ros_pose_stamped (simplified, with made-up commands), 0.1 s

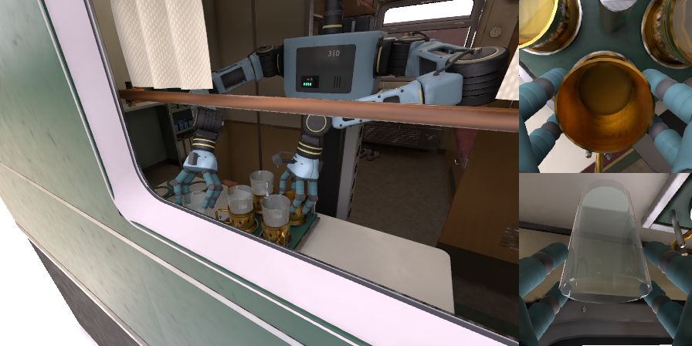R 609 -152 816, 51 14 -85, -26 96 0, 57, tips 18 -36 131, 19 37 131, -19 37 131, -19 -37 131. L 460 60 797, 21 -18 -96, -64 -77 0, 53, tips 19 34 130, 19 -35 131, -19 -36 131, -19 35 131. Base. Camera 961 294 1154, -74 -50 -44, -54 84 -5
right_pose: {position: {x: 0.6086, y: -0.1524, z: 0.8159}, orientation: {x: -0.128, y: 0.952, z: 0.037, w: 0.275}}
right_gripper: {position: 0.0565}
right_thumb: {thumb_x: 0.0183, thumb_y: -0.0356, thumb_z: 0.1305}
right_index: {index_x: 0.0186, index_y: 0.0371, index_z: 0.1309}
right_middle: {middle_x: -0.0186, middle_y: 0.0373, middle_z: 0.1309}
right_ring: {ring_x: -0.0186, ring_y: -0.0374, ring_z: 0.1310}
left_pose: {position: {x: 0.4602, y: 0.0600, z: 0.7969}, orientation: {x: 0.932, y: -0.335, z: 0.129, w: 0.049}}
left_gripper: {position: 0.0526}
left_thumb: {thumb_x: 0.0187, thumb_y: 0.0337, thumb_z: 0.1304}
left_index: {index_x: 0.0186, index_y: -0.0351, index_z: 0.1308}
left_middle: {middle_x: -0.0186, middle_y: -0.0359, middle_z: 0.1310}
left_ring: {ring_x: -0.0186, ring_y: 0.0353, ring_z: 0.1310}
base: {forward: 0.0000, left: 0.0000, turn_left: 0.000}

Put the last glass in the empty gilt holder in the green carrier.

right_pose: {position: {x: 0.6080, y: -0.1526, z: 0.8130}, orientation: {x: -0.128, y: 0.952, z: 0.037, w: 0.274}}
right_gripper: {position: 0.0521}
right_thumb: {thumb_x: 0.0183, thumb_y: -0.0353, thumb_z: 0.1305}
right_index: {index_x: 0.0186, index_y: 0.0336, index_z: 0.1309}
right_middle: {middle_x: -0.0186, middle_y: 0.0362, middle_z: 0.1314}
right_ring: {ring_x: -0.0186, ring_y: -0.0338, ring_z: 0.1310}
left_pose: {position: {x: 0.4601, y: 0.0599, z: 0.7954}, orientation: {x: 0.932, y: -0.335, z: 0.129, w: 0.049}}
left_gripper: {position: 0.0382}
left_thumb: {thumb_x: 0.0187, thumb_y: 0.0292, thumb_z: 0.1299}
left_index: {index_x: 0.0186, index_y: -0.0291, index_z: 0.1298}
left_middle: {middle_x: -0.0186, middle_y: -0.0299, middle_z: 0.1300}
left_ring: {ring_x: -0.0186, ring_y: 0.0288, ring_z: 0.1305}
base: {forward: -0.0001, left: 0.0000, turn_left: 0.000}
